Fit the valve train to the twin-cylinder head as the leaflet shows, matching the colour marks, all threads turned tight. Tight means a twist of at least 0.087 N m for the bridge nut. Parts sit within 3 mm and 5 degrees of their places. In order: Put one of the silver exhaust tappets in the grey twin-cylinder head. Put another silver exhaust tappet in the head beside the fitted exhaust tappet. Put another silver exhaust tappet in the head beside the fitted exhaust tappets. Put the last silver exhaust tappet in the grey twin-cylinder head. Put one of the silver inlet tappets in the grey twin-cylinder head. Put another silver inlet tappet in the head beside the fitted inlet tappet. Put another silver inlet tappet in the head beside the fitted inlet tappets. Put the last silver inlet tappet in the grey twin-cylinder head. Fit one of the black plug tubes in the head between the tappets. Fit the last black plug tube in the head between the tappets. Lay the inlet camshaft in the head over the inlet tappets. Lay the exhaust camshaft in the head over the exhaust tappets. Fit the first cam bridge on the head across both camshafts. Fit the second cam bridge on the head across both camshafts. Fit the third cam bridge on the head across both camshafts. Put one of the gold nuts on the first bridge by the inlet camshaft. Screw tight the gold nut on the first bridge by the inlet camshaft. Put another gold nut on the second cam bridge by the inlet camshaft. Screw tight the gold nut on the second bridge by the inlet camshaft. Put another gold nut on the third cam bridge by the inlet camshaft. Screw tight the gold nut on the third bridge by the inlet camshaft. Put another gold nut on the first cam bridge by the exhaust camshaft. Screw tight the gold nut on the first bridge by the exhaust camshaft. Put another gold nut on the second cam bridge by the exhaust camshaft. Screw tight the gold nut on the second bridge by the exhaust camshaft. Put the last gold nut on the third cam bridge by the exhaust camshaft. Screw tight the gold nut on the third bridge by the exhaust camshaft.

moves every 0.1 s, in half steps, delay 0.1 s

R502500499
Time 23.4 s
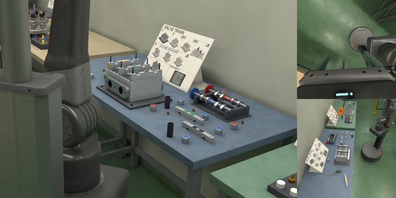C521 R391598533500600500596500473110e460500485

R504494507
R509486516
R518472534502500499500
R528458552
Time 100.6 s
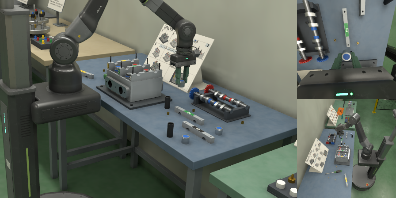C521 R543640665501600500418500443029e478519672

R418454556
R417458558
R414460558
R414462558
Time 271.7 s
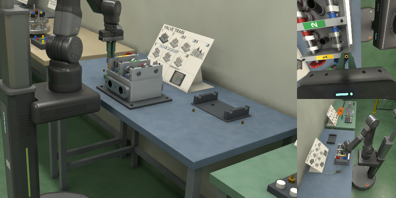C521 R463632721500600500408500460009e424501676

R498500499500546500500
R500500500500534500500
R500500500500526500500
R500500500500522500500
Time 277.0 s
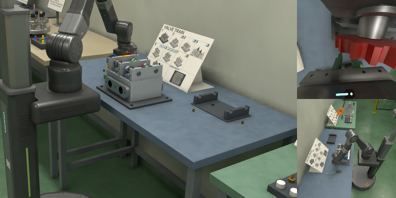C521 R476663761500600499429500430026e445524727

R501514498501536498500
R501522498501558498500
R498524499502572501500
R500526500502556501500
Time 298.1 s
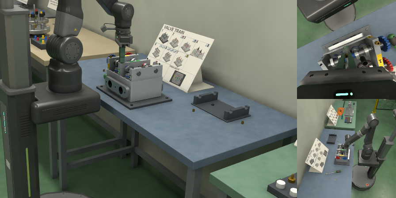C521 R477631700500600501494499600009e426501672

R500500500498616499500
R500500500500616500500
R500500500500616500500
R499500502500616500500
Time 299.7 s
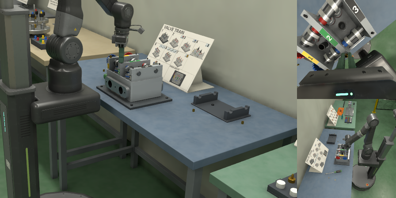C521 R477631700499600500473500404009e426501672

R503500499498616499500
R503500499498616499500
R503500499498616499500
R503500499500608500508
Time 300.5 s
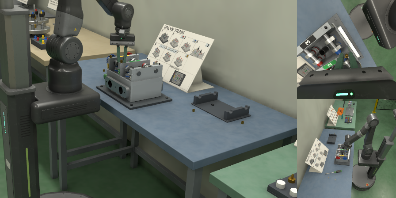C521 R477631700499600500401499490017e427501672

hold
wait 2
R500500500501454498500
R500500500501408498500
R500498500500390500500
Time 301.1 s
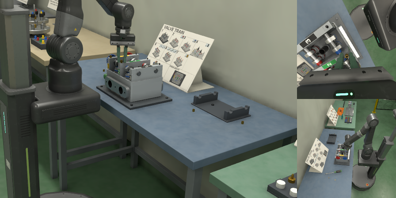C521 R477631700500600500403500477017e426501672

R500498500500388500500
R500500500500388500500
R498500499500390500500
R500500500500390500500
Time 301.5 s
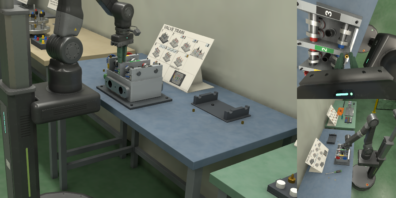C521 R477631700500600500461500408017e426501672

R500500500500388500500
R500500500500388500500
R500500500500390500500
R500500500500390500500
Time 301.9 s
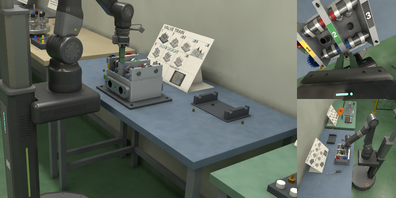C521 R477631700500600500532500405017e426501672

R500500500500390500500
R498500499500388500500
R499498497500388500500
R500498500500390500500
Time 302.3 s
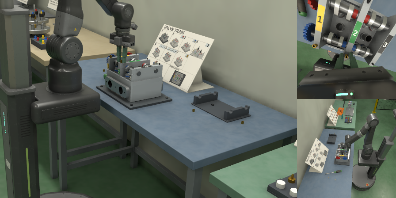C521 R477631700500600500595500469017e426501672

R500500500500390500500
R500500500500388500500
R500500500500388500500
R500500500501390498500
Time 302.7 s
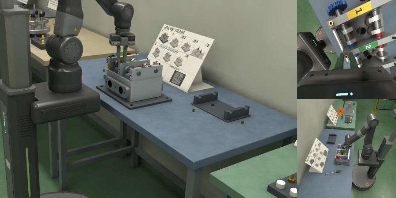C521 R477631700500600500592500540017e426501672

R500500500500390500500
R500498500500390500500
R500500500500388500500
R498500499500388500500
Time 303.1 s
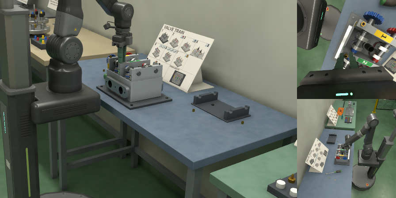C521 R477631700500600500522500597017e426501672

R498500499500392500490
R500500500502408501500
R500500500500428500500
R500498500500460500500
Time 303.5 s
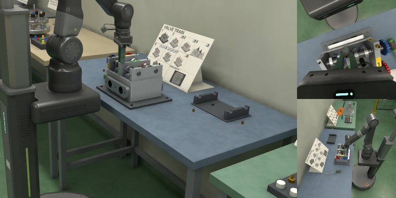C521 R477631700500600500451500587017e426501672

R498498499500486500500
hold
R500498500500500500497
hold
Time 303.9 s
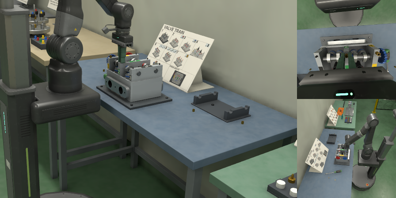C521 R477631700500600500441500581009e426501672

hold
R500498500500550500500
R500498500500598500500
R500498500500614500500
R500498500500616500500
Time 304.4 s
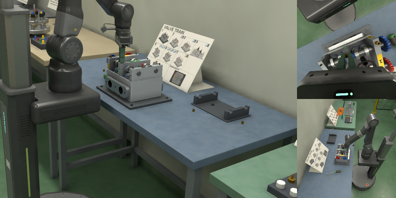C521 R477631700500600500493500600009e426501672

R500498500500616500500
R500498500500616500500
R500500500500616500500
R500500500500616500500
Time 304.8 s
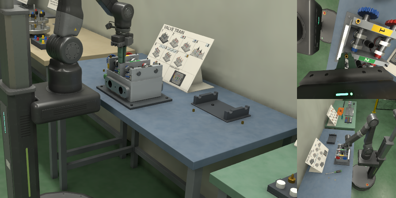C521 R477631700500600500564500577009e426501672

R499498502500616500500
R501498503498616499500
R502498501500616500500
R502498501500616500500
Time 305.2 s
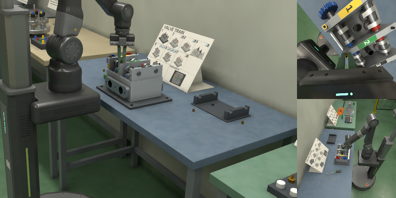C521 R477632700500600500599500490009e426501672

R502500501500616500500
R502500501500616500500
R502500501501618498500
R502500501500616500500
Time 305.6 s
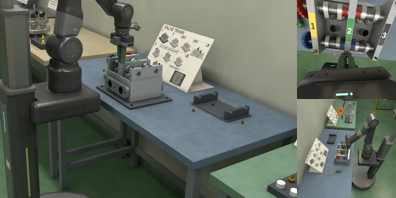C521 R477632700500600500565500424009e426501672

R502500501500616500500
R502498501500616500500
R503500499500616500500
R503500499498616499500
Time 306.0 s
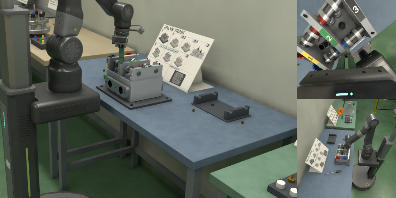C521 R477632700500600500484500401009e426501672

R503500499498616499500
R503500499500616500500
R503500499500616500500
R503498499498610499508
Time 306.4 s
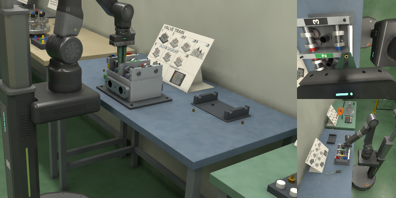C521 R477632700499600500414499449009e427501672

R501498498498570499500
R501498498501528498500
hold
hold
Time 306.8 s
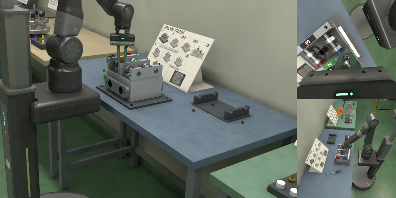C521 R477631700500600500401500490017e426501672

hold
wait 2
R500500500500454500500
R500500500500408500500
R500500500500390500500
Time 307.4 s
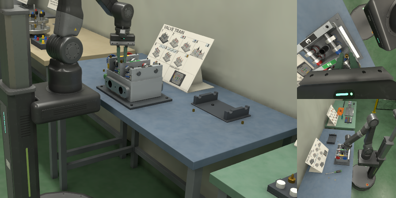C521 R477631700500600500403500476017e426501672

R500500500500390500500
R500500500500390500500
R500500500500388500500
R498500499500388500500
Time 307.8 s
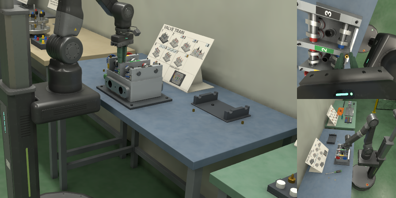C521 R477632700500600500451500413017e426501672

R498500499500390500500
R500500500500390500500
R500500500500388500500
R500498500500388500500
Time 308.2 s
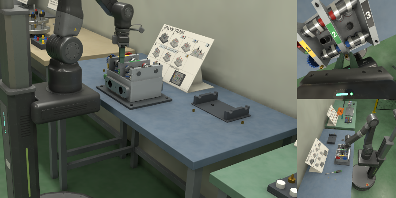C521 R477632700500600500541500409017e426501672

R500498500500390500500
R500500500500390500500
R500500500500390500500
R500500500500388500500
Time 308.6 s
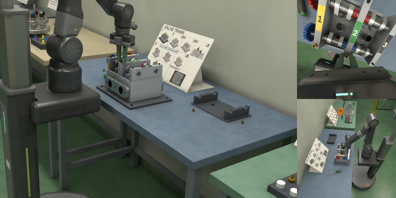C521 R477631700500600500591500459017e426501672

R500500500501388498500
R498500499501390498500
R498500499500390500500
R500500500500388500500
